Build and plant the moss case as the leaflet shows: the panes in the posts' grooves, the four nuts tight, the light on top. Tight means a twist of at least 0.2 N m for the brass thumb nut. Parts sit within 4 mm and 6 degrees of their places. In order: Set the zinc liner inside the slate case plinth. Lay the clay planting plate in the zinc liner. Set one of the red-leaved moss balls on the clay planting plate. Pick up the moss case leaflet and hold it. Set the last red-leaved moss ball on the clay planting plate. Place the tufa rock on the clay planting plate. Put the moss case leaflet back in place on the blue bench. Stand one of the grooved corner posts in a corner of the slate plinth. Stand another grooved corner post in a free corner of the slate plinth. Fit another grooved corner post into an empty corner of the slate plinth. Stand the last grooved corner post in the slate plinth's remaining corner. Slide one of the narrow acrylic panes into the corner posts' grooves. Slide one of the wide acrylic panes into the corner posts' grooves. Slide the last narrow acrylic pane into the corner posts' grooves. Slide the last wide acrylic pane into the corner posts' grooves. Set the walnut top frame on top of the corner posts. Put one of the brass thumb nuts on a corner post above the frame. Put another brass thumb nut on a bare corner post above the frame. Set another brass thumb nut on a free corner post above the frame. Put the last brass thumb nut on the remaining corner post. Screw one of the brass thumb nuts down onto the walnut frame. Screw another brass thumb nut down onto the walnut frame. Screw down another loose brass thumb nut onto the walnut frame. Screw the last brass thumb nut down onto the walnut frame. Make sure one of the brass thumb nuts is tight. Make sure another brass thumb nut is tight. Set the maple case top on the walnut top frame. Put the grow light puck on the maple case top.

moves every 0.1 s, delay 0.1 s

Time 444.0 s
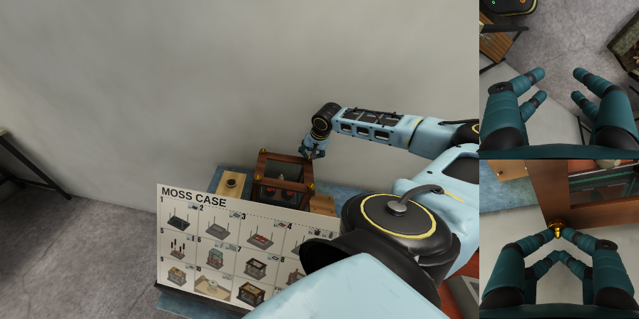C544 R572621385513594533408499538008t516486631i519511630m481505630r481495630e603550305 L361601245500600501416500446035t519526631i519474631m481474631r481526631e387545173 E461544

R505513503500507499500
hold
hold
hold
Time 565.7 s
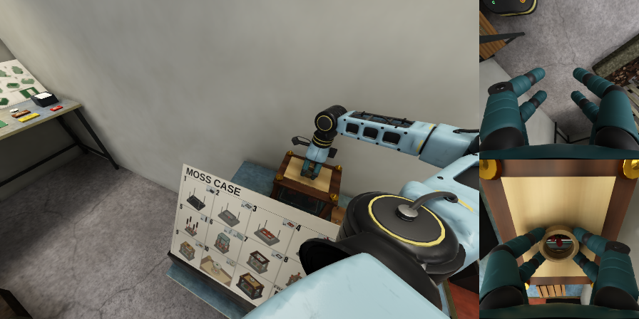C544 R565623361499600501545499589034t519475630i519525630m481526631r481474630e605551298 L361601244500600500416500446035t519526631i519474631m481474631r481526631e386545172 E461544

Ri502472489m502472489r502528489
Ri502472489m502472489r502528489
R500499499500500499500i502472489m502472489r502528489
R500496499i502472489m502472489r502528489
R500491499499500498500i502472489m502472489r502528489
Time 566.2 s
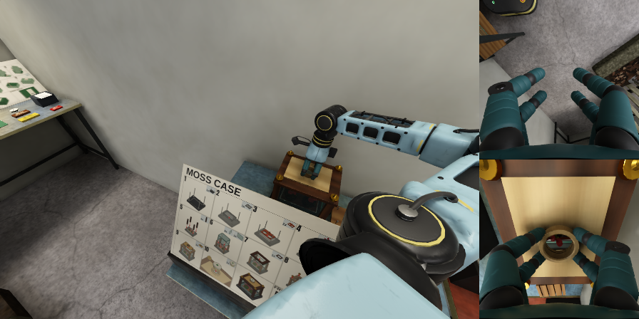C544 R565623361500600501545499589034t519475630i519525630m481526631r481474630e605551298 L361601244500600500416500446035t519526631i519474631m481474631r481526631e386545172 E461544

R500490499i502472489m502472489r502528489
Ri502472489m502472488r502528489
Ri502472489m502472488r502528489
Ri502472489m502472488r502528489
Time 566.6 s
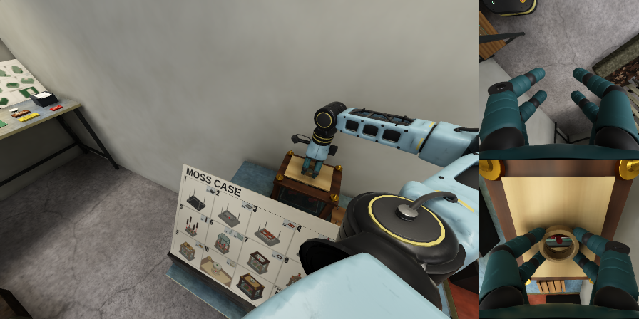C544 R565621361502600500545499589034t519475630i519525630m481525631r481474630e605551298 L361601244500600500416500446035t519526631i519474631m481474631r481526631e386545171 E461544

Ri502472489m502472489r502528489
Ri502473489m502472489r502528489
R500500499i502473489m502472489r502528489
R499502500i502472489m502472488r502528489
R499503501501500501500i502472489m502472488r502528489
R498504501i502472489m502472488r502528489
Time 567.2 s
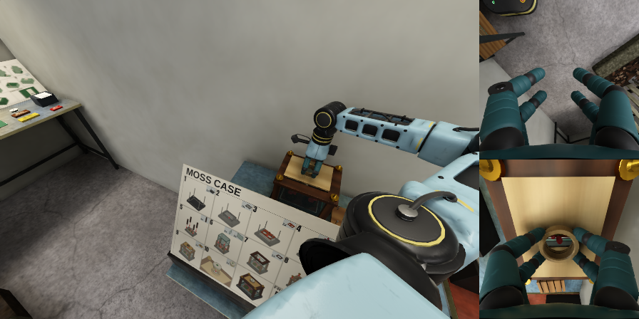C544 R564621361502600500545499589034t519475630i519525630m481525630r481474630e604551298 L361601244500600500416500446035t519526631i519474631m481474631r481526631e386545171 E461544

R499505500i502473489m502472489r502528489
R499506500i502473489m502472488r502528489
R500506499i502472489m502472488r502528489
R500505499i502472489m502472488r502528489
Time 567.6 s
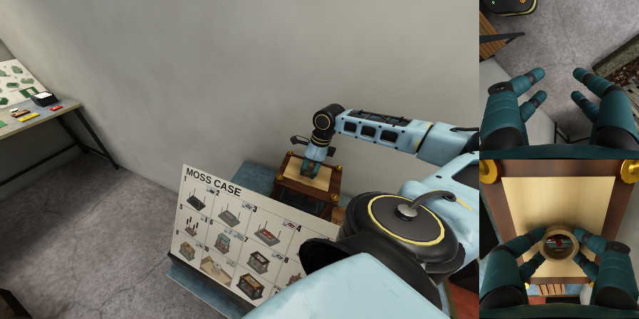C544 R564623362501600500545499589034t519475630i519525630m481525630r481474630e604551299 L361601244500600500416500446035t519526631i519474631m481474631r481526631e386545171 E461544

R500499499i502473489m502472489r502528489
Ri502473489m502472489r502528489
Ri502472489m502472489r502528489
Ri502473489m502472488r502528489
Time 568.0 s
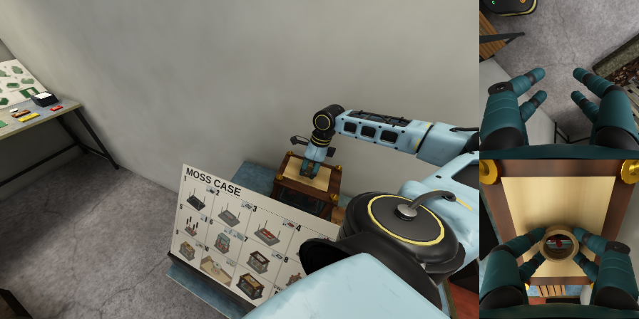C544 R564623362500600501545499589034t519475630i519525630m481525630r481474630e604551299 L361601244500600500416500446035t519526631i519474631m481474631r481526631e386545172 E461544

Ri502473489m502472488r502528489
Ri502473489m502472488r502528489
Ri502473489m502472489r502528489
R501497499i502473489m502472489r502528489
R501492499500500499500i502473489m502472488r502528489
R501491499i502472489m502472488r502528489
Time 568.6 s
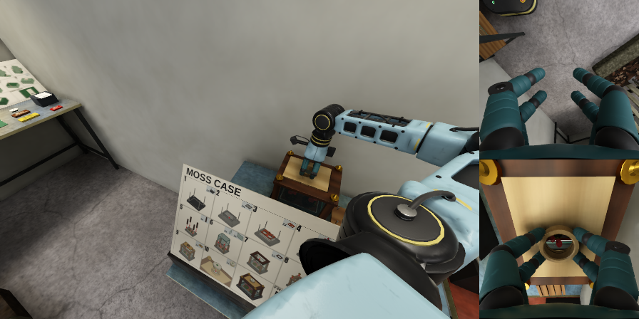C544 R564623362501600500545499589034t519475630i519525630m481525630r481474630e604551299 L361601244500600500416500446035t519526631i519474631m481474631r481526631e386545171 E461544

R500493499i502473489m502472488r502528489
R500496499i502473489m502472489r502528489
Ri502473489m502472489r502528489
Ri502473489m502472489r502528489
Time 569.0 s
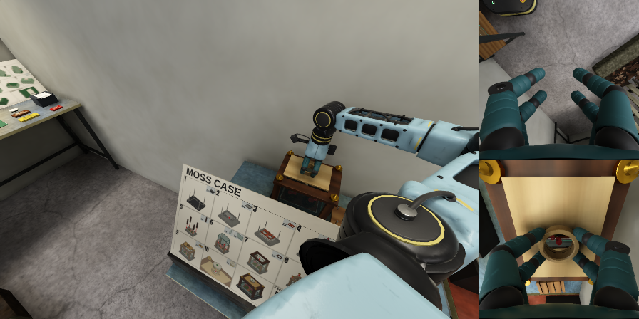C544 R564621362502600500545499589034t519475630i519525630m481525630r481474630e604551299 L361601244500600500416500446035t519526631i519474631m481474631r481526631e386545171 E461544

Ri503473489m503472489r503528489
Ri503473489m503472489r503528489
R498501499i503473489m503472489r503528489
R497502500i503473489m503472489r503528489
R496504500i503473489m503472489r503528489
R497504500i503473489m503472489r503528489
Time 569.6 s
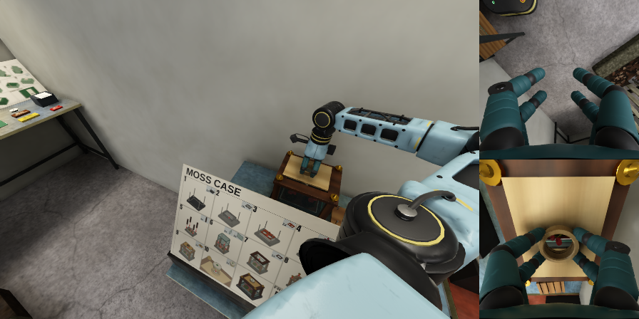C544 R563621362502600500545499589034t519475630i519525630m481525630r481474630e604551299 L361601244500600500416500446035t519526631i519474631m481474631r481526631e386545171 E461544

R498505499i503473489m503472489r503528489
R499505499500500501500i503473489m503472488r503528489
R500506499i503473489m503472488r503528489
R500506499t499515496i503473489m503472488r503528489
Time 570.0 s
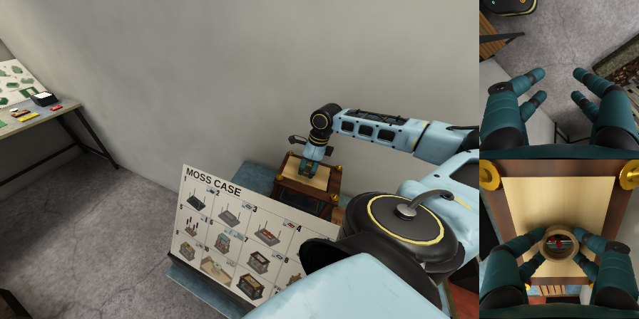C544 R562623362501600500545499589034t519475630i519525630m481525630r481474630e604551300 L361601244500600500416500446035t519526631i519474631m481474631r481526631e386545171 E461544

Ri503473490m503472489r503528489
R500499499i503473490m503472489r503528489
Ri503473490m503472489r503528489
Ri503473489m503472488r503528489
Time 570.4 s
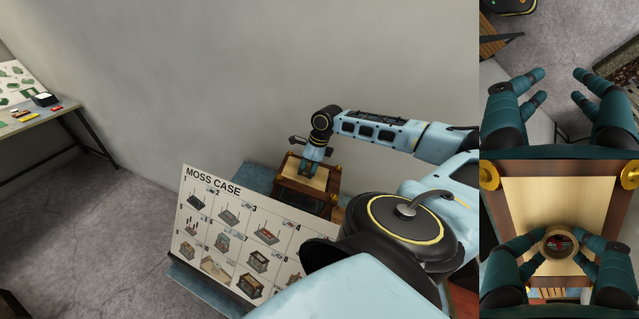C544 R562623363500600501545499589034t519475630i519525630m481526631r481474630e604551300 L361601244500600500416500446035t519526631i519474631m481474631r481526631e386545172 E461544

Ri503473490m503472489r503528489
Ri503473490m503472489r503528489
Ri503473490m503472489r503528489
R500498499i503473489m503472488r503528489
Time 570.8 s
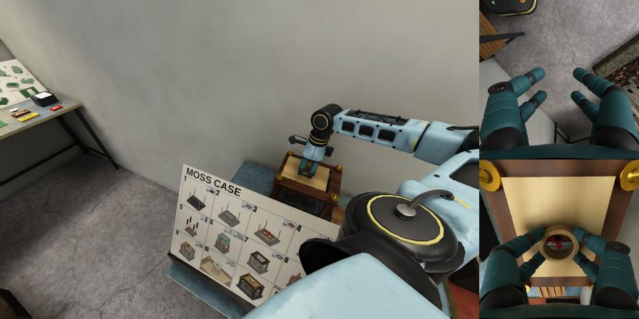C544 R562623362500600500545499589034t519475630i519525630m481525631r481474630e604551300 L361601244500600500416500446035t519526631i519474631m481474631r481526631e386545172 E461544

R500493499500500499500i503473489m503472488r503528489
R500491499i503473490m503472489r503528489
R500491499500501499500i503473490m503472489r503528489
Ri503473490m503472489r503528489
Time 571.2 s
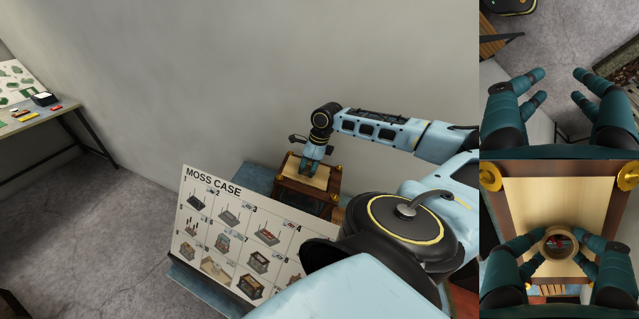C544 R562621362501600500545499589034t519475630i519525630m481525630r481474630e604551300 L361601244500600500416500446035t519526631i519474631m481474631r481526631e386545171 E461544

R500497499500500499500i503473490m503472489r503528489
R500499499i503473490m503472489r503528489
Ri503473490m503472489r503528489
Ri503473490m503472489r503528489
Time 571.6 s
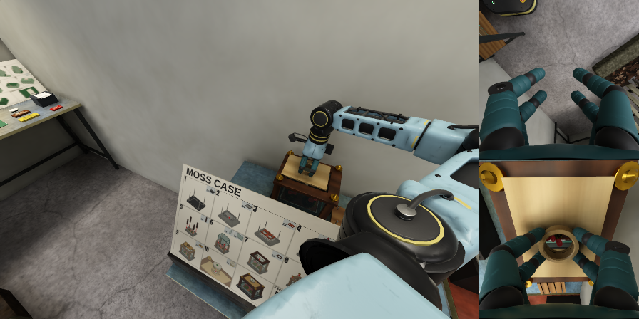C544 R562621362502600500546499589034t519475630i519525630m481525630r481474630e604551300 L361601244500600500416500446035t519526631i519474631m481474631r481526631e386545171 E461544

R500501499i503473490m503472489r503528489
R500503500500500501500i503473490m503472489r503528489
R500504500i503473490m503472489r503528489
R500505500500500502500i503473490m503472489r503528489
R500505499i503473490m503472489r503528489
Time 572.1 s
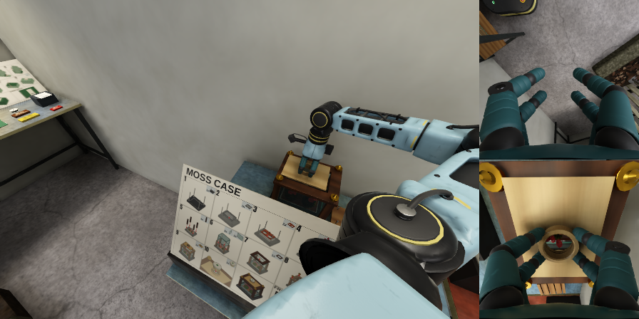C544 R562621363501600500546499589034t519475630i519525630m481525630r481474630e604551300 L361601244500600500416500446035t519526631i519474631m481474631r481526631e386545171 E461544

R500505499i503473490m503472489r503528489
R500505499i503473490m503472489r503528489
R500506499i503473490m503472489r503528489
R500499499i503473490m503472489r503528489
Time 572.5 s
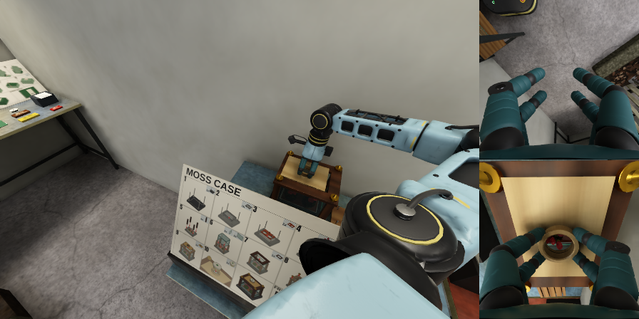C544 R562623363500600500546500589034t519475630i519525630m481525630r481474630e603551300 L361601244500600500416500446035t519526631i519474631m481474631r481526631e386545172 E461544

Ri504473490m503472489r503528489
Ri504473489m503472488r503528488
Ri504473490m504472489r504528489
Ri504473490m504472489r504528489
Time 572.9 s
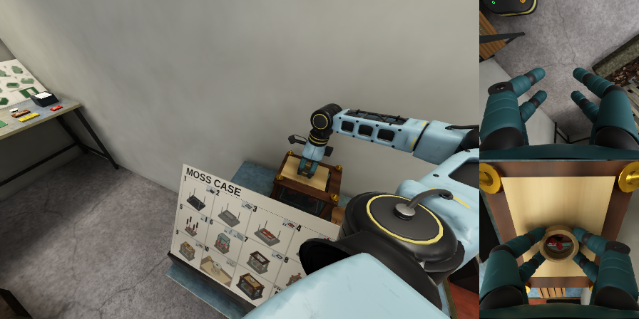C544 R562623363500600500546500589034t519475630i519525630m481525630r481474630e604551300 L361601244500600500416500446035t519526631i519474631m481474631r481526631e386545172 E461544

Ri504473490m504472489r504528489
R500498499i504473490m504472489r504528489
R500494499500500499500i504473490m504472489r504528489
R500490499i504473489m504472488r504528488
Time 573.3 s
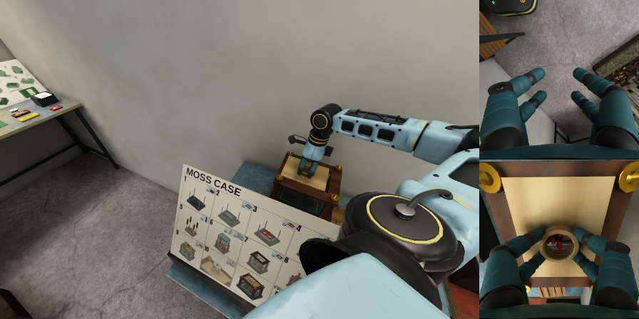C544 R562623363500600500546500589034t519475630i519525630m481525630r481474630e604551300 L361601244500600500416500446035t519526631i519474631m481474631r481526631e386545172 E461544

R500491499500500499500i504473489m504472488r504528488
Ri504473490m504472489r504528489
Ri504473490m504472489r504528489
Ri504473490m504472489r504528489
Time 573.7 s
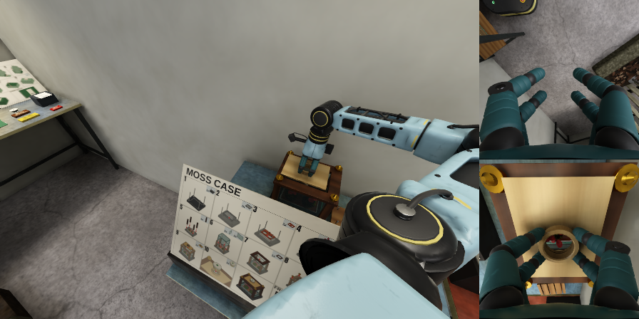C544 R562621363501600500546500589034t519475630i519525630m481525630r481474630e604551300 L361601244500600500416500446035t519526631i519474631m481474631r481526631e386545171 E461544

Ri504473490m504472489r504528489
Ri504473490m504472489r504528489
R504499498i504473490m504472489r504528489
R508499496i504473490m504472489r504528489
R511501494i504473490m504472489r504528489
R512503493500500501500i504473489m504472488r504528488
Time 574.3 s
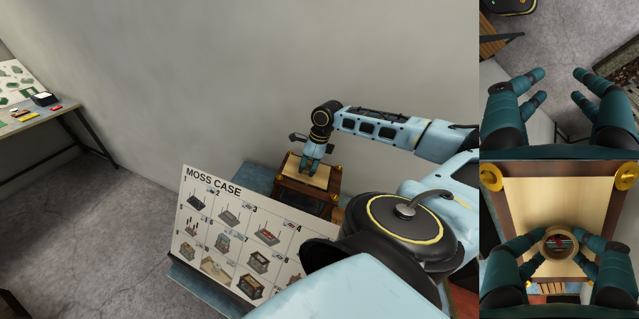C544 R563620362501600500546500589034t519475630i519525630m481525630r481474630e604551299 L361601244500600500416500446035t519526631i519474631m481474631r481526631e386545171 E461544

R509504495i504473489m504472488r504528488
Ri504473490m504472489r504528489
R502501498i504473490m504472489r504528489
Ri504473490m504472489r504528489
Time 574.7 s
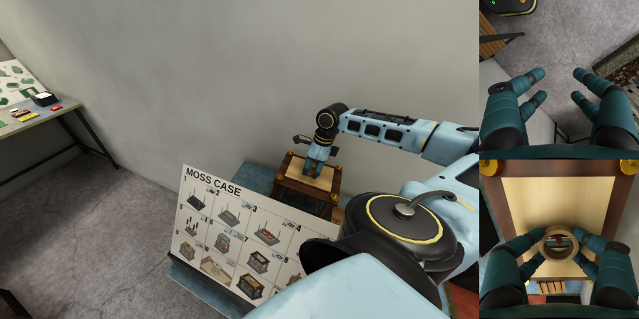C544 R566622361500600500545500589034t519475630i519525630m481525630r481474630e605550297 L361601244500600500416500446035t519526631i519474631m481474631r481526631e386545172 E461544

Ri504473489m504472488r504528488
Ri504473489m504472488r504528488
Ri504473490m504472489r504528489
R501502499i504473490m504472489r504528489
R501504499501500500500i504473489m504472488r504528488
R500506499i504473489m504472488r504528488
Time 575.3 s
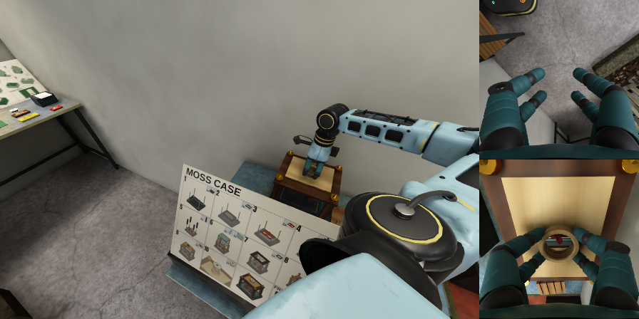C544 R566622361500600500546500589034t519475630i519525630m481525630r481474630e605550297 L361601244500600500416500446035t519526631i519474631m481474631r481526631e386545172 E461544

R500506499i504473489m504472488r504528488
R500505499i504473490m504472489r504528489
Ri504473490m504472489r504529489
Ri504473490m504472489r504528489
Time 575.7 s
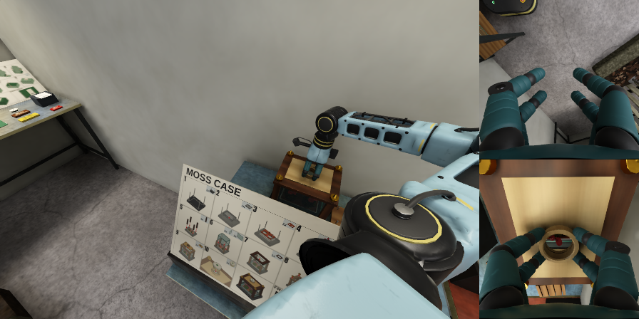C544 R566624361500600501546499589034t519475630i519525630m481525630r481474630e605550297 L361601244500600500416500446035t519526631i519474631m481474631r481526631e386545171 E461544

Ri504473489m504472488r504528488
Ri504473489m504472488r504528488
Ri504473489m504472488r504528488
Rt499510498i503482495m503481494r503519494
R501501499t500502500i501496499m501495499r501505499
Rt500498500i500502500m500502500r500499500
Rt500497500i500503500m500503500r500497500
Rt500496500i500504500m500503500r500496500
hold
Ri500502500m500502500
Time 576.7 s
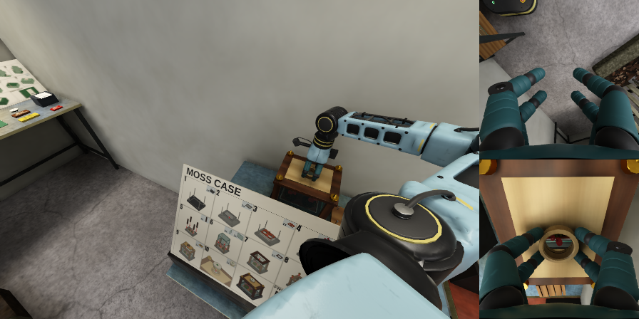C544 R566624361500600501545499589041t519472630i519529631m481529631r481471630e605550298 L361601244500600500416500446035t519526631i519474631m481474631r481526631e386545172 E461544

Rt500498500r500498500
Rt500498500
hold
Rt500498500
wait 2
R501489498t500497501i500503500m500502500r500496501
R498477498t499494501i500507500m500505500r500492501
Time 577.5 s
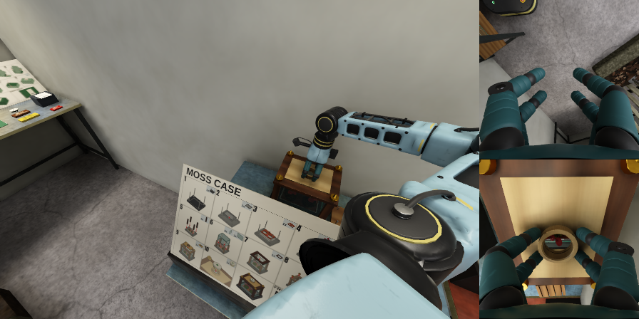C544 R566624361500600501545499589045t519469630i519530631m481530631r481469630e605550298 L361601244500600500416500446035t519526631i519474631m481474631r481526631e386545172 E461544

R483468496500499500500r500495501
R465469493500497500500t500498500i500504500
R445481491500495500500i500501500
R432494489500494500500
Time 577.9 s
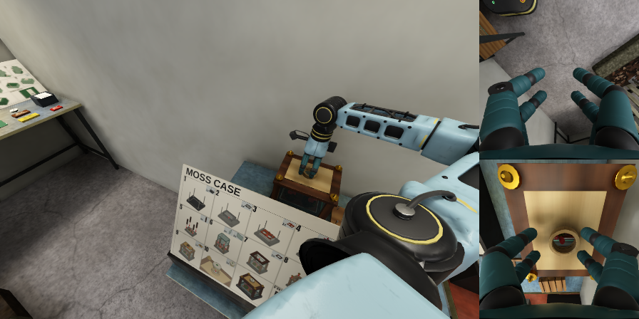C544 R559615360500600501544499590056t519464631i519536631m481535631r481464631e604550298 L361601244500600500416500446035t519526631i519474631m481474631r481526631e386545172 E461544

R423501488500493500500
R421505487500493501500
R426517487500493501500
R432532487500494501500
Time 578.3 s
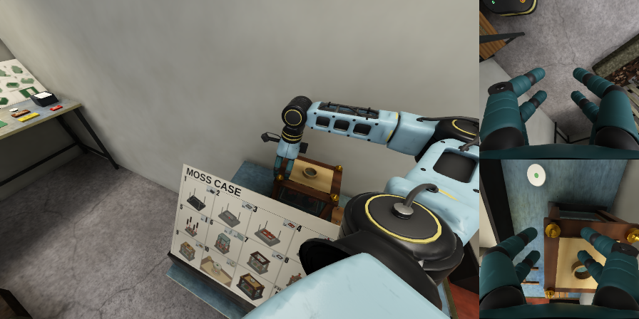C544 R535616356501600501537499593056t519464631i519536631m481535630r481463631e598552309 L361601244500600500416500446035t519526631i519474631m481474631r481526631e386545171 E461544

R440548489500494501500
R448558490500495501500
R459565492500496501500e463521527
R470566494
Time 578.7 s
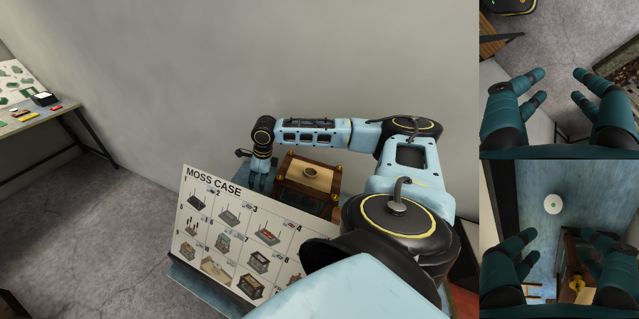C544 R516631353501600500531500595056t519464631i519536631m481535630r481463631e586559322 L361601244500600500416500446035t519526631i519474631m481474631r481526631e387545171 E461544

R483558496
R493546497501499501500
R499529498
hold
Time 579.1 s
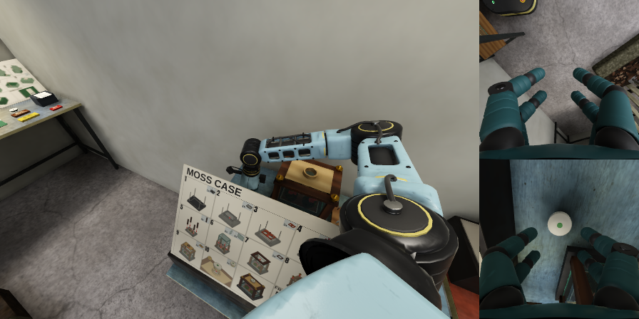C544 R509649352501600500530500595056t519464631i519536631m481535630r481463631e577565328 L361601244500600500416500446035t519526631i519474631m481474631r481526631e387545171 E461544

R502505500
hold
hold
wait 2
R500512500499500500500
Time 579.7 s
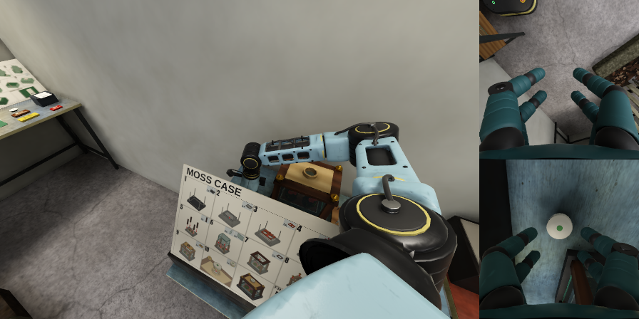C544 R509651352500600501530499596056t519464631i519536631m481535630r481463631e576566328 L361601244500600500416500446035t519526631i519474631m481474631r481526631e387545171 E461544

R500524501
R500533501
R500534500
R500531499
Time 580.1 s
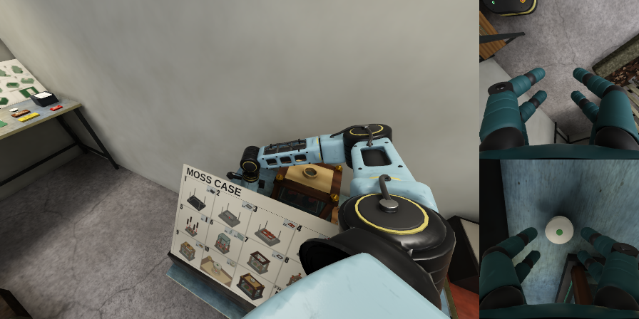C544 R509657353500600500530500596056t519464631i519536631m481535630r481463631e574568329 L361601244500600500416500446035t519526631i519474631m481474631r481526631e387545171 E461544

R501527499
R501518499
hold
R501503499
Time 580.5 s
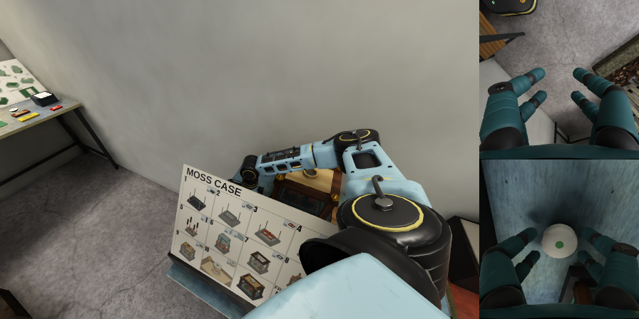C544 R509666353500600500530500596056t519464631i519536631m481535630r481463631e571572329 L361601244500600500416500446035t519526631i519474631m481474631r481526631e387545171 E461544

hold
hold
hold
Rt500505500i500495500m500495500r500505500
hold
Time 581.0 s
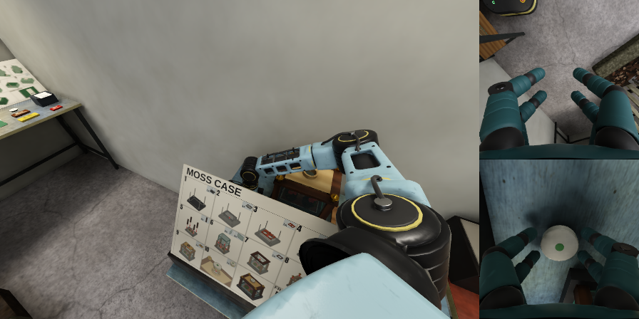C544 R509667352500600500530500596056t519464631i519536631m481535630r481464631e571572329 L361601244500600500416500446035t519526631i519474631m481474631r481526631e387545171 E461544

Rt500505500i500495500r500505499
Rt500505500i500495500m500495500r500505500
Rt500505500i500495500r500505500
Rt500505500i500495500m500496500r500505500
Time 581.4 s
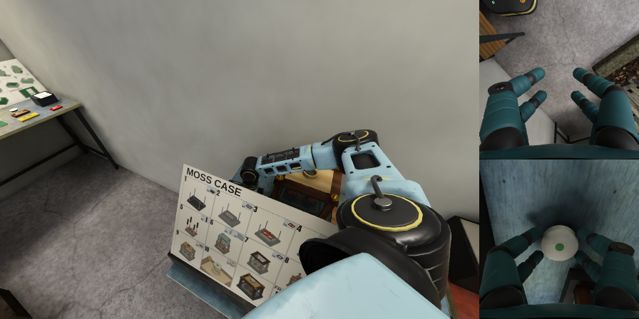C544 R509667352500600500530500596043t519471631i519530631m481529631r481470631e571572329 L361601244500600500416500446035t519526631i519474631m481474631r481526631e387545171 E461544

Rt500505500i500495500m500496500r500505500
Rt500505500i500495500m500496500r500505500
Rt500499500i500501500m500501500r500505500
Rt500502500i500497500m500497500r500503500
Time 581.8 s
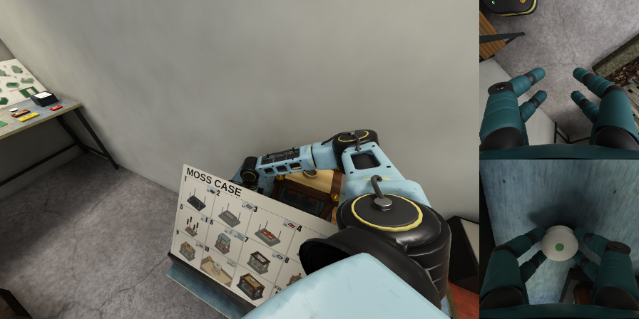C544 R509667353500600500530500596036t519475631i519527631m481527631r481474631e571572329 L361601244500600500416500446035t519526631i519474631m481474631r481526631e387545171 E461544

Rt500507498i500489498m500489498r500510498
Rt500511497i500484496m500484496r500513496
Rm500486496r500513496
hold
hold
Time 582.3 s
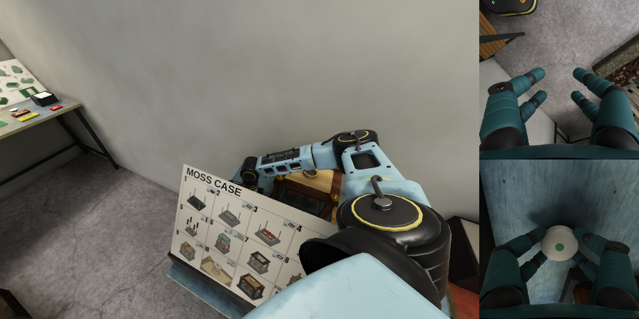C544 R509667352500600500530500596033t519476631i519526631m481525631r481476631e571572329 L361601244500600500416500446035t519526631i519474631m481474631r481526631e387545171 E461544

R501487500
R502473500500499500500
R505455500500498500500
R510443500500497500500i500485496m500486496r500514496
R516434501500495500500t499510497i500483495m500484495r500516495
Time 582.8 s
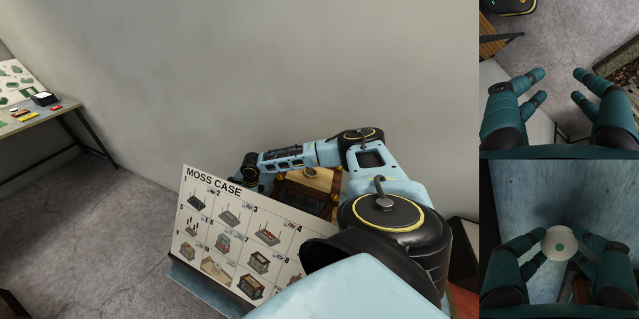C544 R510661353500600500529500596033t519476631i519526631m481525631r481476631e573569328 L361601244500600500416500446035t519526631i519474631m481474631r481526631e387545171 E461544

R521430502500494500500t499512497i500481494m500482495r500518494
R523429503500493500500t500512496i500480493m500481494
R525429503499493500500
R527430503499492499500
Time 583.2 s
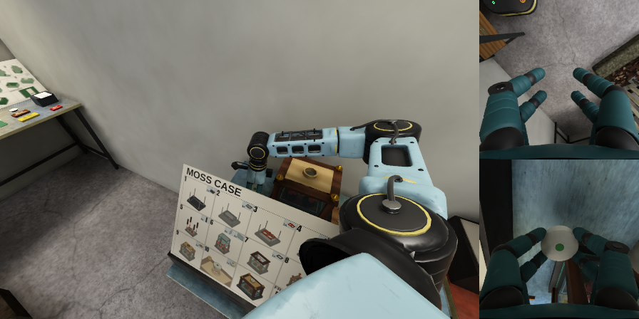C544 R515639353499600500523500597033t519476631i519525631m481525631r481476631e583561324 L361601244500600500416500446035t519526631i519474631m481474631r481526631e387545171 E461544

R530431503499491499500
R537436504500489499500
R546444506500486499500
R557460507500483500500e528490468
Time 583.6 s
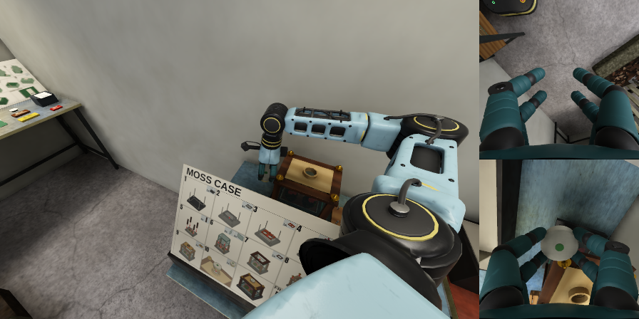C544 R524617355500600500514500599032t519477630i519525631m481525631r481476631e592555317 L361601244500600500416500446035t519526631i519474631m481474631r481526631e387545171 E461544

R566475509499480500500e527494465
R571485509499478500500
R573491509499478499500
R569500509500479499500
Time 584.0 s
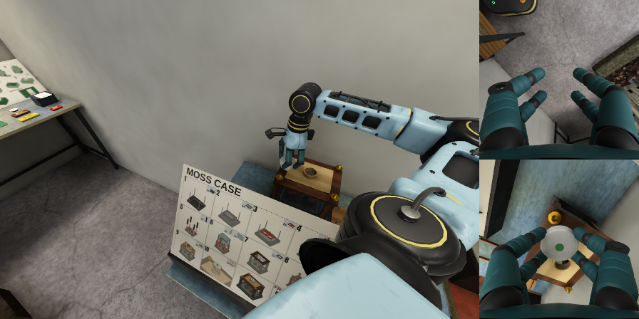C544 R544606358499600500493500600032t519477630i519525631m481525631r481476631e601552306 L361601244500600500416500446035t519526631i519474631m481474631r481526631e386545171 E461544

R561510508500481499500
R543520505500487499500
R525525502
R511520500
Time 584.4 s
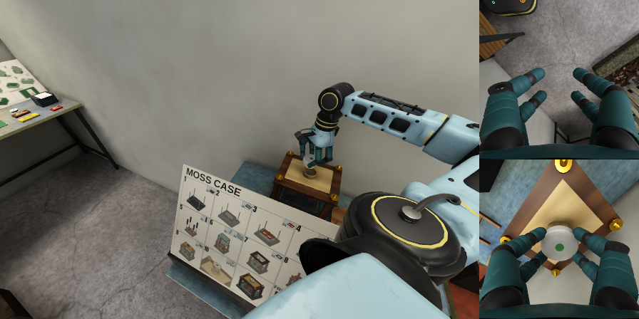C544 R563608361499600499472500596032t519477630i519525631m481525631r481476631e605551297 L361601244500600500416500446035t519526631i519474631m481474631r481526631e386545172 E461544

hold
hold
Rt499507498i500487496m500487496r500513496
hold
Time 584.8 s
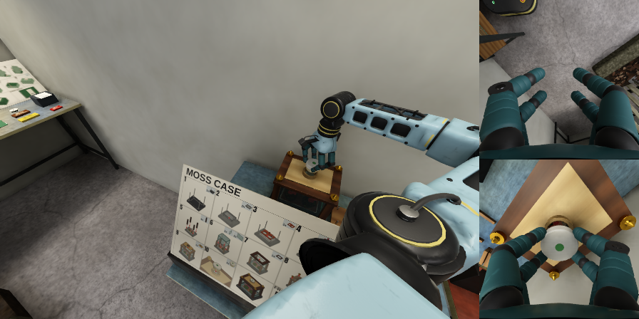C544 R566613361500600500470500595032t519477630i519525631m481525631r481476631e606550296 L361601244500600500416500446035t519526631i519474631m481474631r481526631e386545171 E461544

hold
R500501499
R499503499
R499505498501499500500
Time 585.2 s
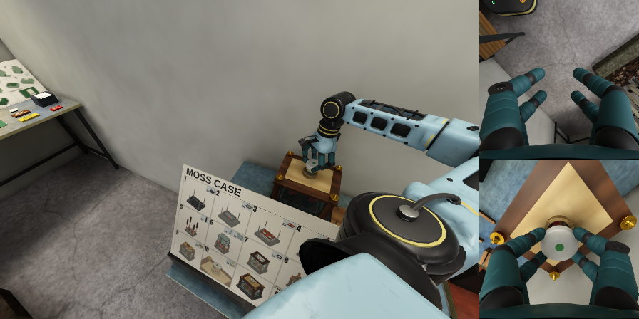C544 R566614361500600500470500595033t519476630i519525631m481525631r481476631e606550296 L361601244500600500416500446035t519526631i519474631m481474631r481526631e386545172 E461544

R499506498
R500506498
R500506498
R500507498
